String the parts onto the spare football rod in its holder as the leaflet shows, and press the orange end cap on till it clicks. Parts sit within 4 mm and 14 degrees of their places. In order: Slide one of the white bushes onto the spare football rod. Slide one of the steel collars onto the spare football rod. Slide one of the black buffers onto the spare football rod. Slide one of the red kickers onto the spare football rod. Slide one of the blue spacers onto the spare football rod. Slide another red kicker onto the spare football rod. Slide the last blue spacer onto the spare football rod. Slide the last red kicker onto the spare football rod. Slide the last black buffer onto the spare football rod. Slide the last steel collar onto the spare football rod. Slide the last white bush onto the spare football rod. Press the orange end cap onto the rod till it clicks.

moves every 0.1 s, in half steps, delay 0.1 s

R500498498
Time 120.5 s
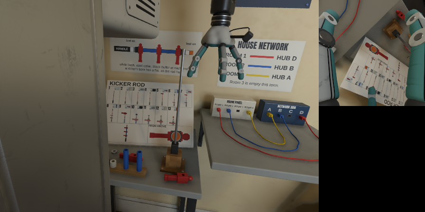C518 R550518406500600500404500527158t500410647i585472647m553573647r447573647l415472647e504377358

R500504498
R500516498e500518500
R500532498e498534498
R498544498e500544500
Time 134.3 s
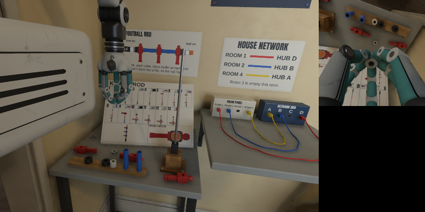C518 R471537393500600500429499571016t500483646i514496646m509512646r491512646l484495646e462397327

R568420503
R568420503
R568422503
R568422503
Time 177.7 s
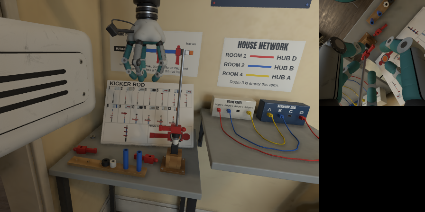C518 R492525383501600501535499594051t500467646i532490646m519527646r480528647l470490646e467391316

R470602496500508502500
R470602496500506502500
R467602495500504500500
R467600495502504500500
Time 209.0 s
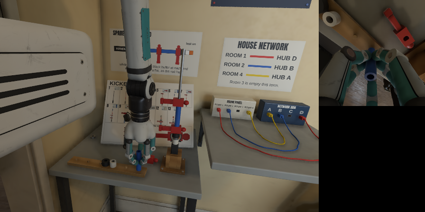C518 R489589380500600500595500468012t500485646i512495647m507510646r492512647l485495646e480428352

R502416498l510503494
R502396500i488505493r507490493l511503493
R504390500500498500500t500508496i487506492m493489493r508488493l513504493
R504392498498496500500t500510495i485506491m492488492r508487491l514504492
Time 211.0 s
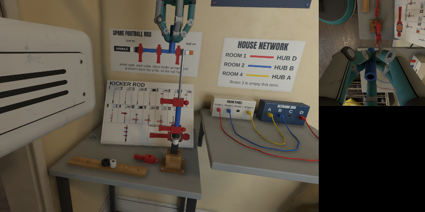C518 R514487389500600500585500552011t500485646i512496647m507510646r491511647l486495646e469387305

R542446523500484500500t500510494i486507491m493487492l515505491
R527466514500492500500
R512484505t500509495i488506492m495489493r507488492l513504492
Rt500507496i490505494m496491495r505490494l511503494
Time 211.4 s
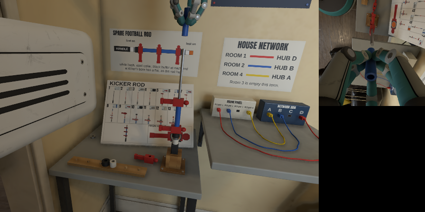C518 R521479393499600500580501559011t500485646i512496647m507510646r491511647l485495646e472389308

hold
hold
R498514498502500498500
R498528498502500496500
R500536498502500498500
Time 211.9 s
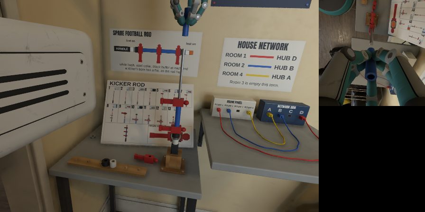C518 R520481393501600500581499559012t500485646i512496647m507510647r491511647l485495646e472389308

R500536498
R500528498
R500518498
R502510496
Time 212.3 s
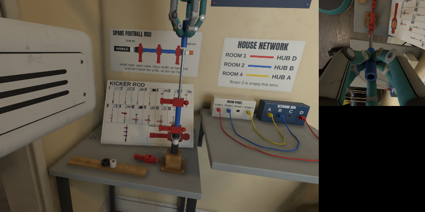C518 R520488393501600501581498559012t500485646i512496647m507510647r491511647l485495646e472390310

R502508496
hold
R500500498
hold
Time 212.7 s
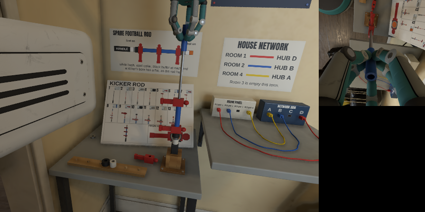C518 R520490393501600501581498559012t500485646i512496647m507510647r491511647l485495646e473390310

hold
R500518498
R500540498
R500558498
R502566498
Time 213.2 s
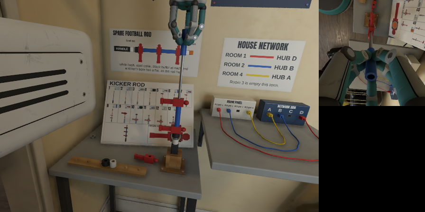C518 R520496393501600501581498559012t500485646i512496647m507510647r491511647l485495646e474391313

R500568496
R500568496
R500558496
R500542498
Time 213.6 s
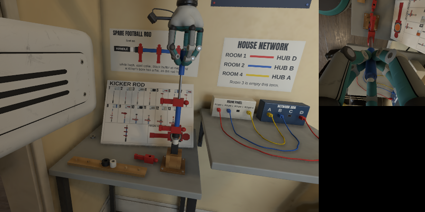C518 R520512393501600501581499559012t500485646i512496647m507510647r491511647l485495646e477395318

R500520498
hold
hold
hold
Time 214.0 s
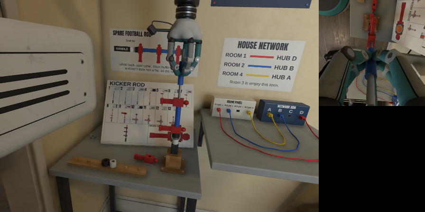C518 R520516393501600501581498559012t500485646i512496647m507510647r491511647l485495646e478395319

Rt499505497i493505496m498493496r504492496l509503495
R502496498t500502499i498502499m499498499r501497499l503501499
R502492498t500499500i501500500m500501500r500501500l499500500
R500488498
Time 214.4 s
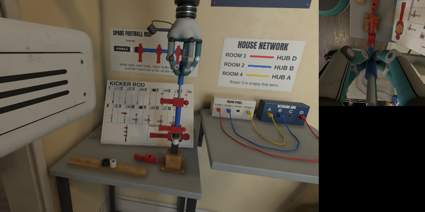C518 R520515393501600501581498559014t500484646i513496647m508511647r491512647l485495647e478395319

R500476498t500499500m501500500r500501500
R500458498i501500499m501500499r499500499l499500499
R500438496t500497499i503499499m502502499r498502499l497499499
R500424496t500493500i509497499m505507499r495506499l493498500
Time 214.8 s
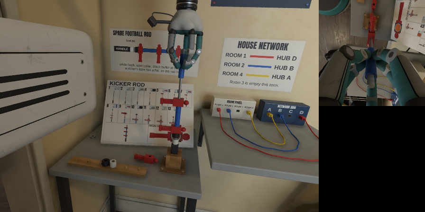C518 R520507393501600501581498559017t500483646i514495647m509512646r490513647l483494646e476393315

R500420498m505507500r496506500
R498424498t500496501i506498501l496499501
R488442501m502502501l499500501
R472466504
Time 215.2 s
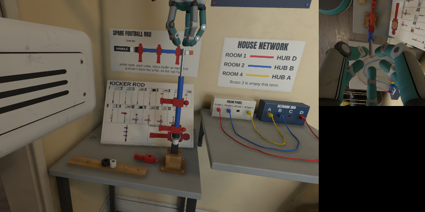C518 R519491393501600501580498559030t500476647i522493647m513519646r486519647l477493647e472390310

R448496508l501500500
R429522512500498500500
R429550512
R437570509500498500500
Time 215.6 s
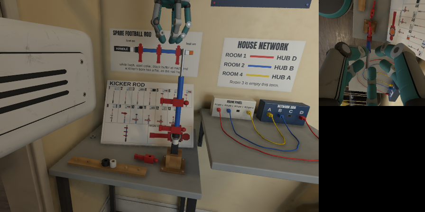C518 R505495396502600501580498560031t500476647i522493647m514519647r486519647l478493647e468389311

R448584506500496502500
R456590505500496502500
R462592503500496502500
R464590503500496502500
